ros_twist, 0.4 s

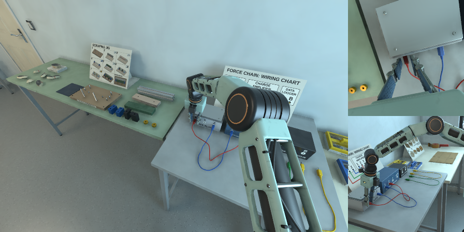R 512 506 918, 20 6 -98, 29 -96 0, 29. Base. Camera -19 190 1521, 54 48 -69, 67 -75 0

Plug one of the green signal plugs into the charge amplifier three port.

twist: {linear: {x: -0.009, y: -0.084, z: 0.049}, angular: {x: 0.00, y: 0.00, z: 0.00}}
gripper: {position: 0.029}
cmd_vel: {linear: {x: 0.000, y: 0.000}, angular: {z: 0.000}}
